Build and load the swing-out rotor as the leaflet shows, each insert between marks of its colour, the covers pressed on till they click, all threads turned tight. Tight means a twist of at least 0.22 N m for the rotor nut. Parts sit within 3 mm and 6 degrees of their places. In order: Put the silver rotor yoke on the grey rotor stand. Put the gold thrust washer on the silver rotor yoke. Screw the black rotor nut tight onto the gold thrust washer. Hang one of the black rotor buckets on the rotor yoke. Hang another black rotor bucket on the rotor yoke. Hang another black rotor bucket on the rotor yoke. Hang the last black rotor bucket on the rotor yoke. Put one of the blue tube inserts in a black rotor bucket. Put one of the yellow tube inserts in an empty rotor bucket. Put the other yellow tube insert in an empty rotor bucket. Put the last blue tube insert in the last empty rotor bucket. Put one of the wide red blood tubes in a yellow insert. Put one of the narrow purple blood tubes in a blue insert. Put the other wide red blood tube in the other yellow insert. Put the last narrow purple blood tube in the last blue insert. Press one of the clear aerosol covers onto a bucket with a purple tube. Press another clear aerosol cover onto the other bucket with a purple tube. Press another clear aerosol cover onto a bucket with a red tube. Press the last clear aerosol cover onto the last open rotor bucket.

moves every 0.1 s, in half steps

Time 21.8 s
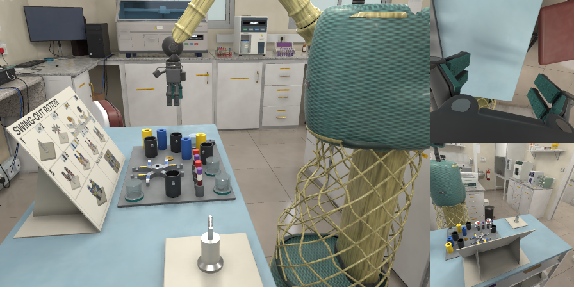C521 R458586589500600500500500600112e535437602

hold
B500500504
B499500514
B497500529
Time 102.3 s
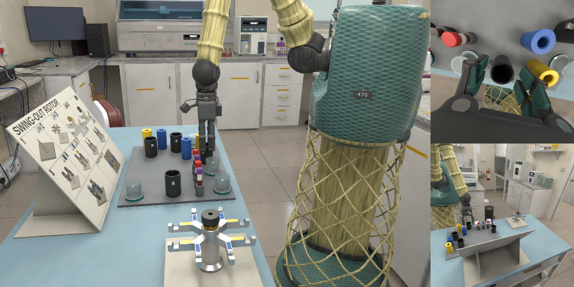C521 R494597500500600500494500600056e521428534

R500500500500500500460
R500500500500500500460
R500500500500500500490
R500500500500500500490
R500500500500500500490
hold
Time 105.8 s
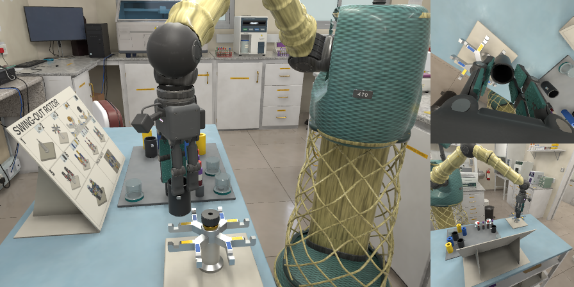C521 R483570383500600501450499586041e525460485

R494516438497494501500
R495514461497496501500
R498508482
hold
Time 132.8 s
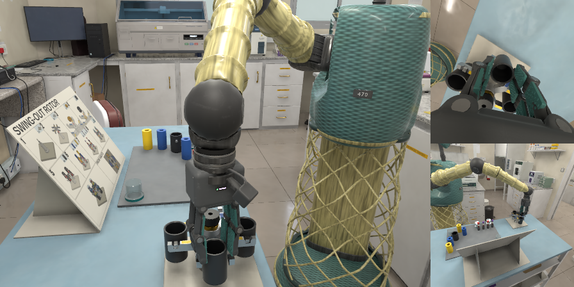C521 R500588361500600499407500463042e521487471

hold
hold
hold
hold
hold
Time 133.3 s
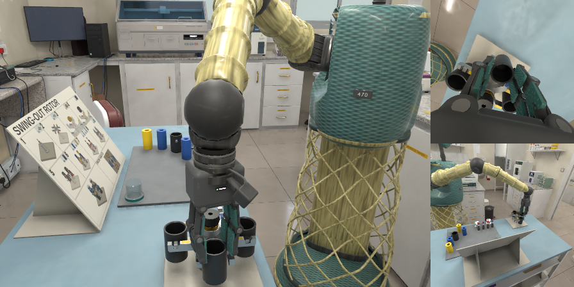C521 R500588361500600500407500464042e521487471

R502490501
R503476499500500500500
R502462501
R500454500
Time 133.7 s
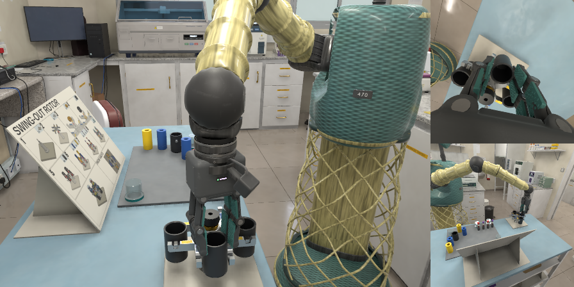C521 R500582361500600500407500464042e521485472

R500454500
R501456498
R501462498
R502470501
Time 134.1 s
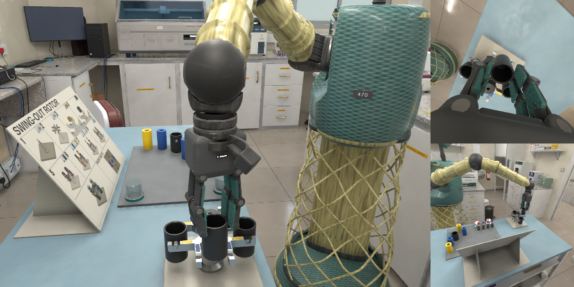C521 R500574361500600500407500464042e522481474

R502484501
R500494500
hold
hold
hold
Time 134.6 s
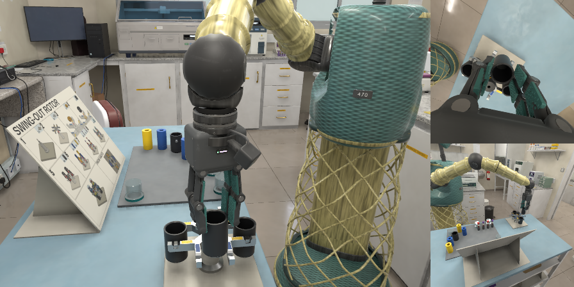C521 R500573361500600500407500464042e523480474

R502502501
R500508500500502500500
R499512502
R500512500
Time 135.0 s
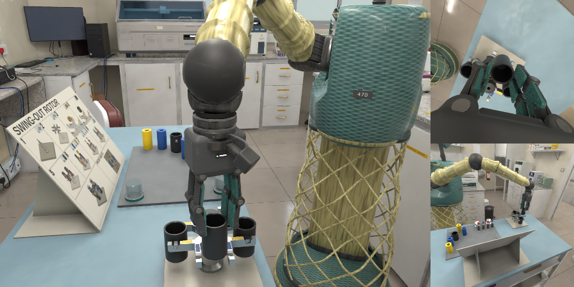C521 R500574361500600500407500464042e522480474

R502510501
R502510501
R502510501
R500510500
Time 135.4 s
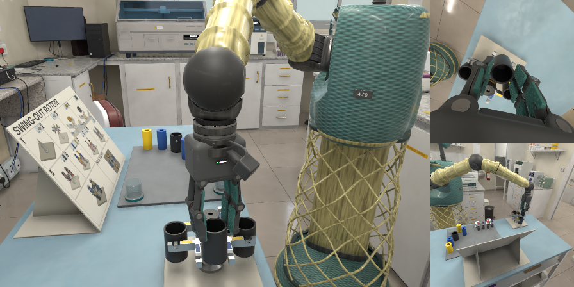C521 R500577361500600500407500464042e522481473

R500510500
R502510501
R502510501
R500508500
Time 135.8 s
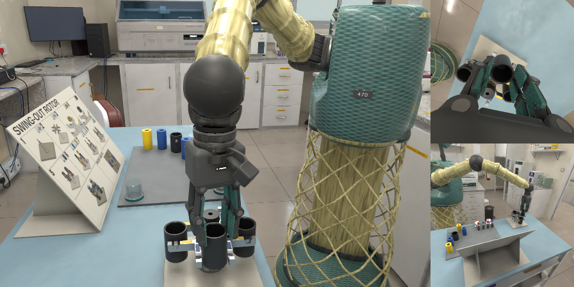C521 R500580361500600500407500464042e522482473

R500508500
R502510501
R502512501
R502510501
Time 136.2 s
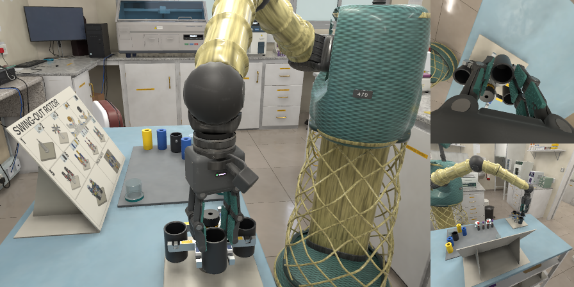C521 R500582361500600500407500464042e522484472

R500510500
R500510500
R502510501
R502510501
